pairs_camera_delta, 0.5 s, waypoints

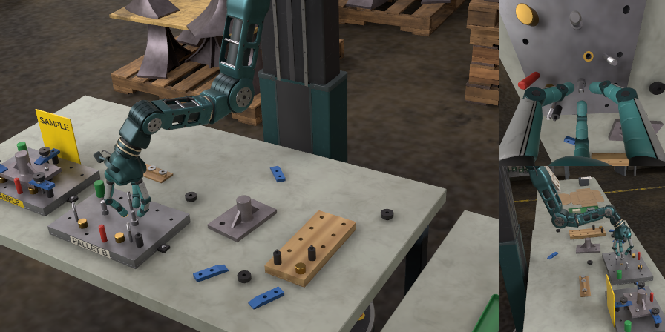R -284 103 1808, 8 85 52, 92 -27 29, 30, tips 0 -23 153, 20 12 153, -20 12 153. Base. Camera 1080, -8 -85 -52

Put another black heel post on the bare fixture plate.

position x=+175 y=-4 z=-88 rotation rx=+0.2 ry=+0.1 rz=-0.1 grip=+1 thumb thumb_x=+0 thumb_y=+0 thumb_z=+0 index index_x=+0 index_y=+0 index_z=+0 middle middle_x=+0 middle_y=+0 middle_z=+0
